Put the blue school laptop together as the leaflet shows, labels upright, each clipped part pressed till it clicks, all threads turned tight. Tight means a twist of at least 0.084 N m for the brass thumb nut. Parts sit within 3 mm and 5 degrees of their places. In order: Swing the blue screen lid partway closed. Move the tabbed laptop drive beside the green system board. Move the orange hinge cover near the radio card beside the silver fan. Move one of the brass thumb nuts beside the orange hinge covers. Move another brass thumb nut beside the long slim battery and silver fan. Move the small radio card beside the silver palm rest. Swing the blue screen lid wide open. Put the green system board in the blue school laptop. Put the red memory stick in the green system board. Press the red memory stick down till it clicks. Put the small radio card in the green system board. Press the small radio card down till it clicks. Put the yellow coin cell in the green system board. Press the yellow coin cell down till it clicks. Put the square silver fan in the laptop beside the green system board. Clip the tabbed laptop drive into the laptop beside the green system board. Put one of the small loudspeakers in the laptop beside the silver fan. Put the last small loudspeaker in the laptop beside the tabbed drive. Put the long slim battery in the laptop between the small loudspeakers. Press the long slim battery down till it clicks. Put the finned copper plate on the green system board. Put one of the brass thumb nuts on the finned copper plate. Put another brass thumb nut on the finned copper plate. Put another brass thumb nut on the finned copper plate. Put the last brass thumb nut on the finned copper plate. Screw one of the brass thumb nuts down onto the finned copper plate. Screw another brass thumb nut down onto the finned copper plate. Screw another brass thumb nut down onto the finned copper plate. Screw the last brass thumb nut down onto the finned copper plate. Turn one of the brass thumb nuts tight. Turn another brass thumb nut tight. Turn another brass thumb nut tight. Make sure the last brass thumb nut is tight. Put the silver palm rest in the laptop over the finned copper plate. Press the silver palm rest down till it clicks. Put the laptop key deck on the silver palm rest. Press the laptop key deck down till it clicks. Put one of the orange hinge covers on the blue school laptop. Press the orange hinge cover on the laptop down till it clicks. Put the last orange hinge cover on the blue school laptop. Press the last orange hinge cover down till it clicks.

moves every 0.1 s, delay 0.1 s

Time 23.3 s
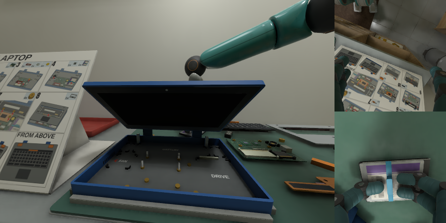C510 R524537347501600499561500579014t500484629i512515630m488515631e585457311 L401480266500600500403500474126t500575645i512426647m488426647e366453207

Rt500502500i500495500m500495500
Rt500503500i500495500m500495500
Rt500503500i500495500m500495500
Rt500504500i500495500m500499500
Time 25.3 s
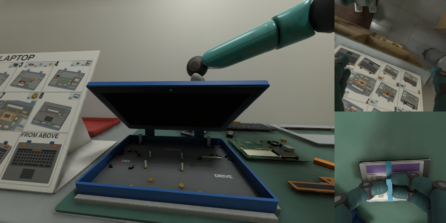C510 R526537348501600499561500579003t500489629i512509630m488509630e586457311 L401480266500600500403500474126t500575645i512426647m488426647e367453207

R508500501 B501508500
R509500501 B501510499
R510500501 B501511499
R511500502 B501512500
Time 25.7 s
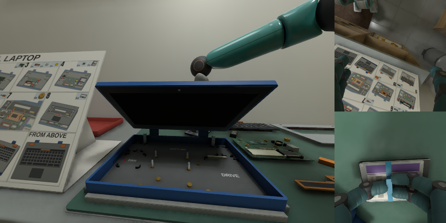C510 R530537348501600499561500579003t500489629i512509630m488509630e589457309 L401480266500600500403500474126t500575645i512426647m488426647e366453207

R512500502 B501512500
R513500502 B501513500
R514500502 B502514500
R514500502 B502515499
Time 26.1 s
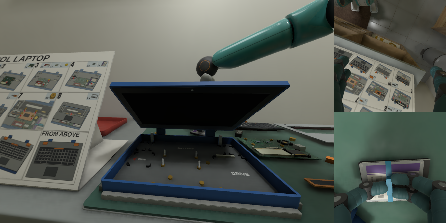C510 R535537349501600499561500579003t500489629i512509630m488509630e593457308 L401480266500600500403500474126t500575645i512426647m488426647e367453207

R514500502 B502515499
R515500502 B502515500
R516500502500499499500 B502516500
R516500503 B502516500
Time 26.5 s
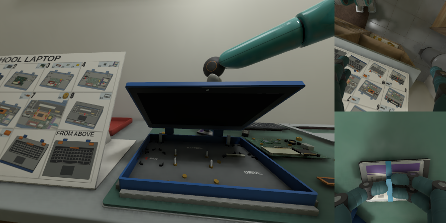C510 R542537350501600499561500579003t500489629i512509630m488509630e597457306 L401480266500600500403500474126t500575645i512426647m488426647e366453207

R515500503500500500500 B502517499
R516500502e508497495 B502517499
R516500502e507496495 B502517500
R516500502 B502516500
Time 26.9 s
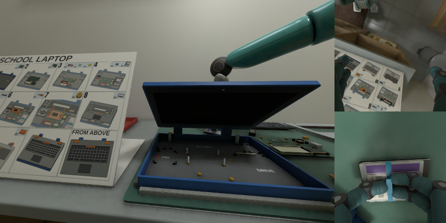C510 R549537352501600499561500579003t500489629i512509630m488509630e601456303 L401480266500600500403500474126t500575645i512426647m488426647e366453207

R516500502 B501516500
R516500502 B501516499
R515500502 B502516499
R514500502 B502515500
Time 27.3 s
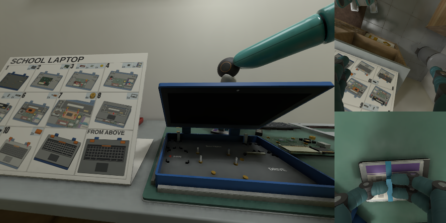C510 R556537353501600499561500579003t500489629i512509630m488509630e604456301 L401480266500600500403500474126t500575645i512426647m488426647e366453207

R513500503 B502514500
R514500502 B502514500
R513500502 B501513499
R511500502 B501512499
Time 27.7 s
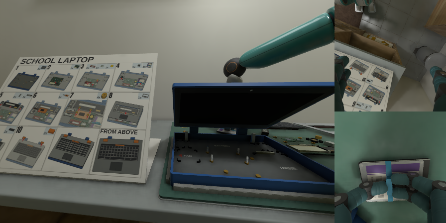C510 R562537354501600499561500579003t500489629i512509630m488509630e607456299 L401480266500600500403500474126t500575645i512426647m488426647e366453207

R511500501 B501511500
R511500501 B502511500
R509500502 B501510500
R507500502 B501508500
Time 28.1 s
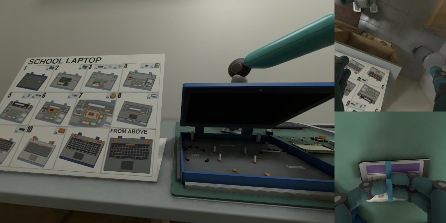C510 R566537354501600499561500579003t500489629i512509630m488509630e609456298 L401480266500600500403500474126t500575645i512426647m488426647e366453207

R507500501500499500500 B501507500
R507500501 B501506500
R505500501 B500505500
R503500500 B500503500
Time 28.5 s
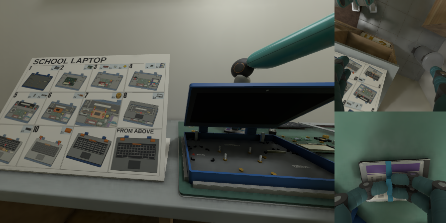C510 R569537355501600499560500580003t500489629i512509630m488509630e610457297 L401480266500600500403500474126t500575645i512426647m488426647e367453207

R502500500 B500502500
hold
hold
R500491500
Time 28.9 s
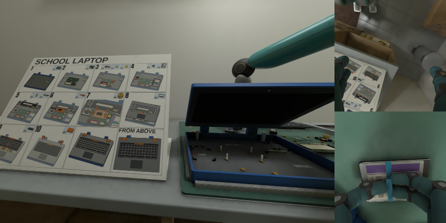C510 R569537355501600499560500580003t500489629i512509630m488509630e610457297 L401480266500600500403500474126t500575645i512426647m488426647e366453207

R503481499500497500500
R512476498500486500500
R522477497499475500500
R531485495499467500500
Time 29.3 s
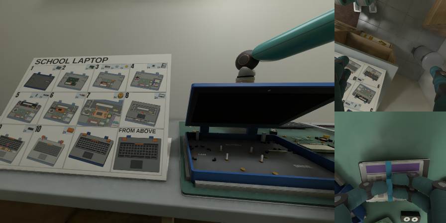C510 R575528354501600499543500590003t500489629i512509630m488509630e613454293 L401480266500600500403500474126t500575645i512426647m488426647e366453207

R535494494499462500500
R537499494499459500500
R537500495499459500500
R537500494499459500500
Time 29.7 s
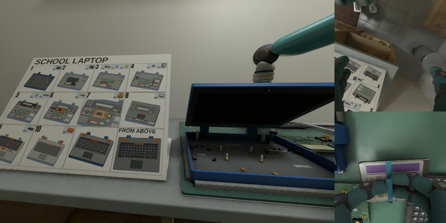C510 R588527352501600499492501600003t500489629i512509630m488509630e618453288 L401480266500600500403500474126t500575645i512426647m488426647e366453207

R537500494500458500500
R537499494500458500500
R537499494499459500500
R537500494499459500500
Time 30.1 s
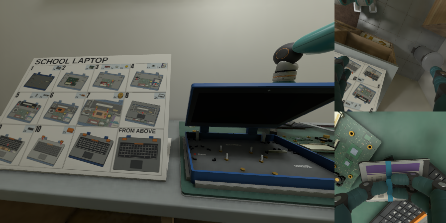C510 R606527350501600499430501571003t500489629i512509630m488509630e625453280 L401480266500600500403500474126t500575645i512426647m488426647e366453207

R536501494499458500500
R535503494499459500500
R533506495500463500500
R522512497500476500500e501500498
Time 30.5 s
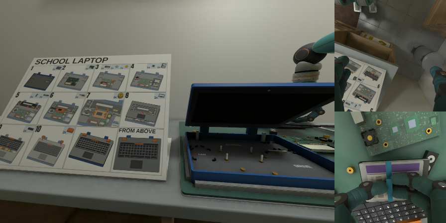C510 R622528348500600499402500519003t500489629i512509630m488509630e627453276 L401480266500600500403500474126t500575645i512426647m488426647e366453207

R510515498500488500500e499500502
R503510500
R501504500
hold
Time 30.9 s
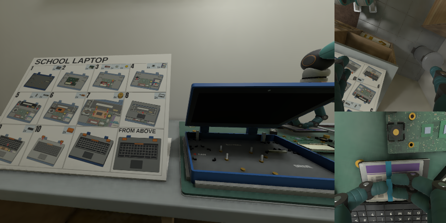C510 R625533347500600499400500509003t500489629i512509630m488509630e627453276 L401480266500600500403500474126t500575645i512426647m488426647e366453207

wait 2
R500501500
R500503500
R500505500
R500505500
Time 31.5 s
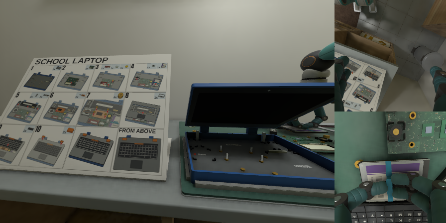C510 R625534347500600499400500509003t500489629i512509630m488509630e627453276 L401480266500600500403500474126t500575645i512426647m488426647e366453207

R499505500
R499505500
R500505500
R500504500
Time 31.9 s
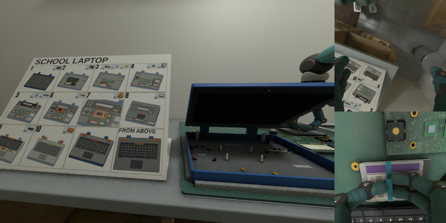C510 R624536347500600499400500509003t500489629i512509630m488509630e627454277 L401480266500600500403500474126t500575645i512426647m488426647e366453207

R500504500
R500505499500499500500
R500500500500500500500
hold
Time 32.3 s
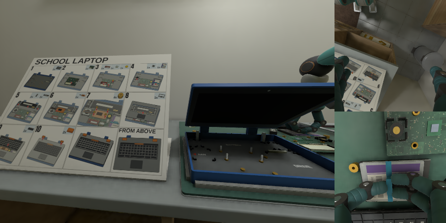C510 R624538347500600499400500508003t500489629i512509630m488508630e627455277 L401480266500600500403500474126t500575645i512426647m488426647e366453207

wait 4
Rt500508495m500493496
Rt500504498i500496498m500496498
Rt500499500i500500501m500500501
Rt500498500i500502500m500502500
Rt500497500i500503500m500503500
Rt500497500i500504500m500504500
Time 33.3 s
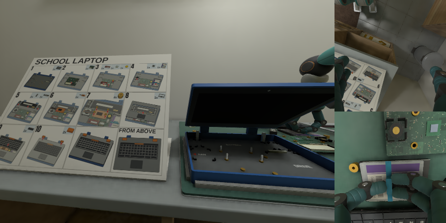C510 R624537347500600499400500509006t500486629i512510631m488510631e627454277 L401480266500600500403500474126t500575645i512426647m488426647e366453207

Rt500493500i500509500m500510500
R500500500500499500500i500510500m500510500
Rt500496500i500509500m500510500
Ri500503500m500504500
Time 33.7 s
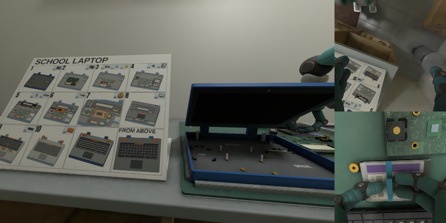C510 R624537347500600499400500508019t500481629i512517630m488517630e627454277 L401480266500600500403500474126t500575645i512426647m488426647e366453207

Rm500500501
Ri500499500
Rm500498500
Rm500498500
hold
Rt500499500i500501500m500501500
R499495500t500491500i500508500m500509500
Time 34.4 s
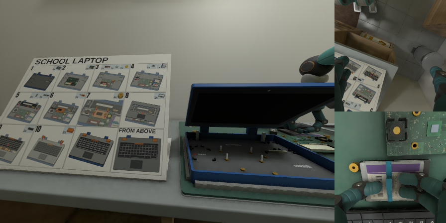C510 R624537347500600499400500508023t500479629i512520630m488519630e627454277 L401480266500600500403500474126t500575645i512426647m488426647e366453207

R499485500m500511500
R489480504500503500500t500494500m500508500
R474481510500507500500m500503500
R460487515500509500500
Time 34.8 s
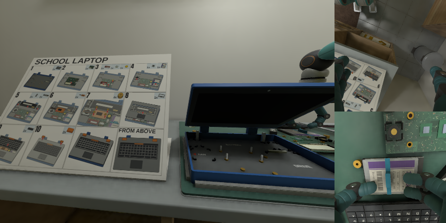C510 R621531349500600499401500511040t500471629i512527630m488529631e626453278 L401480266500600500403500474126t500575645i512426647m488426647e366453207

R451495518500511500500m500499500
R448500520500512500500
R447501520500512500500
R447500519500512500500e476503528
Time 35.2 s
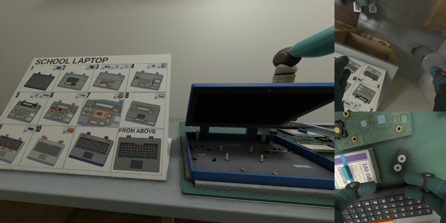C510 R600529356500600499404501528040t500471629i512528630m488528631e619456288 L401480266500600500403500474126t500575645i512426647m488426647e366453207

R447500519500512500500
R447500520500512500500
R448501520500512500500
R448500519501512500500
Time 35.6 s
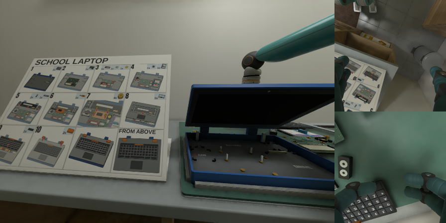C510 R576529364501600498411501545040t500471629i512528630m488528631e606458300 L401480266500600500403500474126t500575645i512426647m488426647e366453207

R447501519501512500500e462504525
R449500519501511500500e460504523
R452500518500510500500e459504519
R463504513500508500500
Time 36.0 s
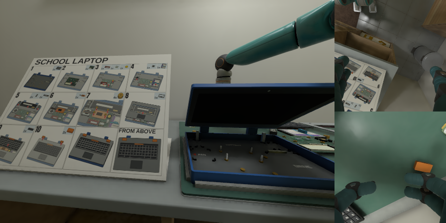C510 R554529372501600499420501560040t500471629i512528630m488528631e588460310 L401480266500600500403500474126t500575645i512426647m488426647e366453207

R478510508501505500500
R491510503501503500500
R498505501
hold
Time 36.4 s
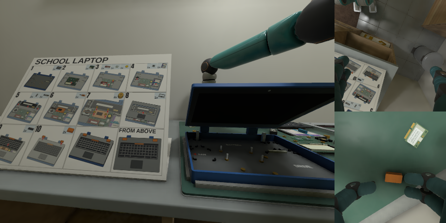C510 R545532375501600499424502565040t500471629i512528630m488528631e582462312 L401480266500600500403500474126t500575645i512426647m488426647e366453207

R500500500
hold
R499502500
R497505500
R496507501
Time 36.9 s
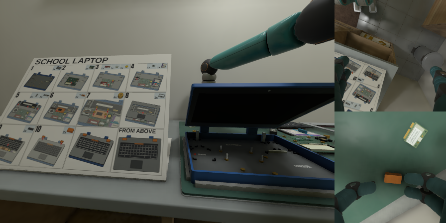C510 R545533375501600499424501565040t500471629i512528630m488528631e582463313 L401480266500600500403500474126t500575645i512426647m488426647e366453207

R496507501500499500500
R497505500
hold
hold
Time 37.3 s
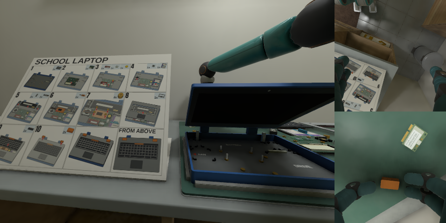C510 R543535375501600499424501565040t500471629i512528630m488528631e581464313 L401480266500600500403500474126t500575645i512426647m488426647e366453207

hold
R500503500
R500505500
R501506500
R501505500500501501500
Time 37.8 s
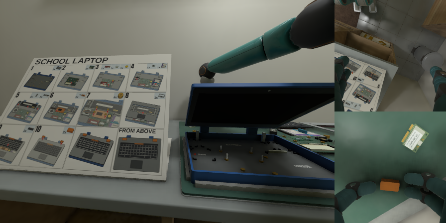C510 R543537375501600499424501565040t500471629i512528630m488528631e581465313 L401480266500600500403500474126t500575645i512426647m488426647e366453207

R500505500
R500505500
R500506500
R500506500
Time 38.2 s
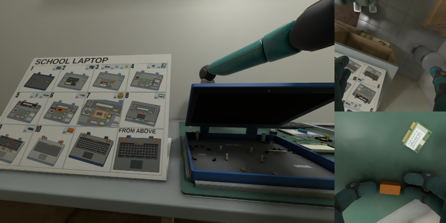C510 R543539375500600499424501565040t500471629i512528630m488528631e581466313 L401480266500600500403500474126t500575645i512426647m488426647e366453207

R500500500i500501501
hold
Rm500501501
hold
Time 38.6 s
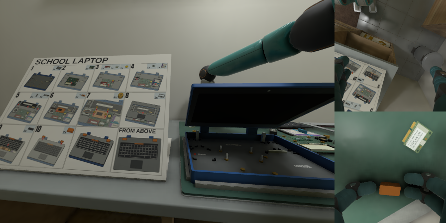C510 R543539375500600499424501565040t500471629i512528630m488528631e581466313 L401480266500600500403500474126t500575645i512426647m488426647e366453207

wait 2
Rt500505500i500495500m500495500
hold
Ri500495500m500495500
Rt500503500i500495500m500495500
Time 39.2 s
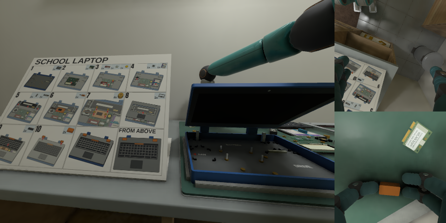C510 R543539375500600499424501565031t500475629i512523630m488524630e581466313 L401480266500600500403500474126t500575645i512426647m488426647e366453207

Ri500495500m500495500
Rt500502500i500495500m500495500
Rt500501500i500495500m500499500
Rt500498500i500495500m500501500
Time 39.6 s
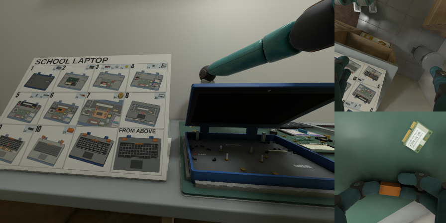C510 R543539375500600499424501565025t500477630i512518630m488520631e581466313 L401480266500600500403500474126t500575645i512426647m488426647e366453207

R500501500i500495500
R500502500i500495500
Ri500495500
Ri500495500
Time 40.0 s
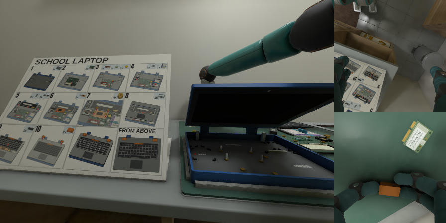C510 R543539375500600499424501565024t500475629i512512630m488521630e581466313 L401480266500600500403500474126t500575645i512426647m488426647e366453207

Ri500495500
Ri500495500
R500502500i500495500
Rt500503500i500501500m500499500
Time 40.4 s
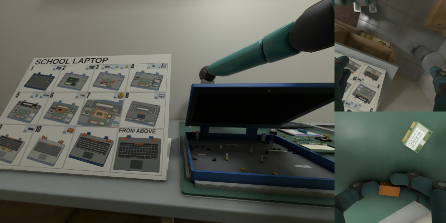C510 R543539376500600499424501565021t500475629i512507630m488520630e581466313 L401480266500600500403500474126t500575645i512426647m488426647e366453207

Rt500506499i500499499m500498499
Rt500508498i500498498m500496499
Rt500508497i500496498m500494498
Rt500506498
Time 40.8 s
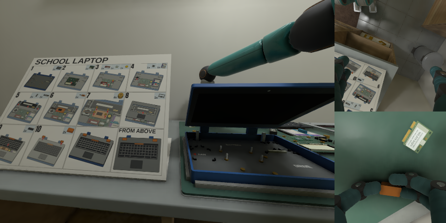C510 R543539375500600499424501565017t500479629i512505629m488521630e581466313 L401480266500600500403500474126t500575645i512426647m488426647e366453207

R500502500t500506498
hold
hold
R501492500
R503483498
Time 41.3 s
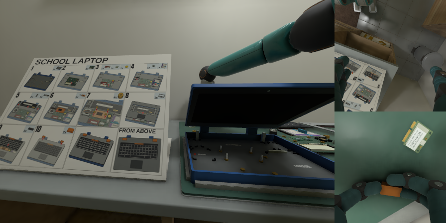C510 R544538375500600499424501565015t500480629i512503628m488521631e581466313 L401480266500600500403500474126t500575645i512426647m488426647e366453207

R512476493
R523477486500501500500m500492497
R535485479500502500500
R544495473500502500500
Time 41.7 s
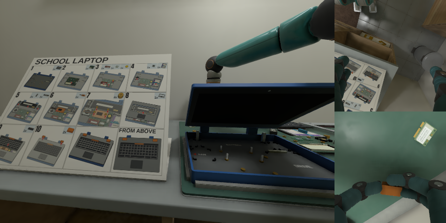C510 R551529371500600500425500566015t500480629i512503628m488521631e588461310 L401480266500600500403500474126t500575645i512426647m488426647e366453207

R548500471499502500500
R547500471499502500500e541490470
R547500470499502500500e537488467
R548500470499502500500
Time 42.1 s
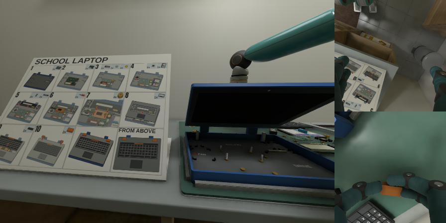C510 R574529357500600500427501569015t500480629i512503628m488521631e612455295 L401480266500600500403500474126t500575645i512426647m488426647e366453207

R548500471499502501500
R548500471500502501500
R548500471500502500500
R548500470499502499500
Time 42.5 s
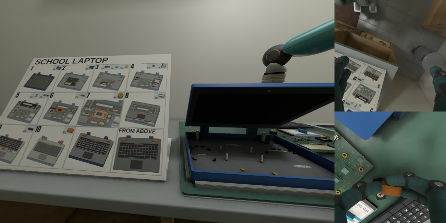C510 R595529344500600500430500571015t500480629i512503628m488521631e625452278 L401480266500600500403500474126t500575645i512426647m488426647e366453207

R547500471499502500500
R548500471499503500500
R548500470
R548500470500502500500
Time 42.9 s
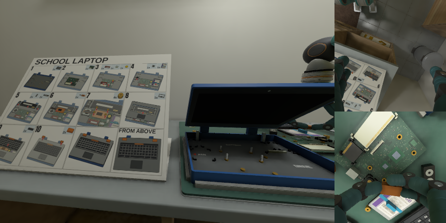C510 R617529332500600499432501573015t500480629i512503628m488521631e632448263 L401480266500600500403500474126t500575645i512426647m488426647e366453207

R547500470500502500500
R547500471500502499500e506496471
R543505474500502500500
R537512478500502500500
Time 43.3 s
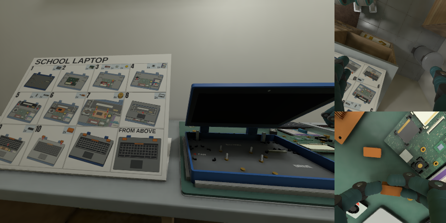C510 R634529321500600499434500575015t500480629i512503628m488521631e634445252 L401480266500600500403500474126t500575645i512426647m488426647e366453207

R523517486
R509517495
R502511499
hold
